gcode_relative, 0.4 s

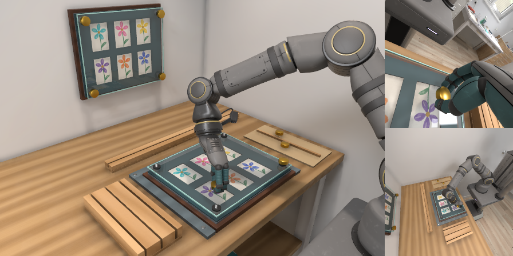R 405 122 58, 0 0 -100, -86 52 0, 22, tips 13 21 104, 20 56 105, 6 56 105. Base. Camera 12 585 511, 64 -62 -45, -68 -73 2

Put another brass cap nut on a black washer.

G91 G1 X-33.3 Y37.3 Z14.0 A0.0 B0.4 C14.0 S4.7
M100 (thumb) -0.3 4.5 -1.5
M100 (index) 0.5 -3.3 -0.9
M100 (middle) -0.8 -3.2 -1.9
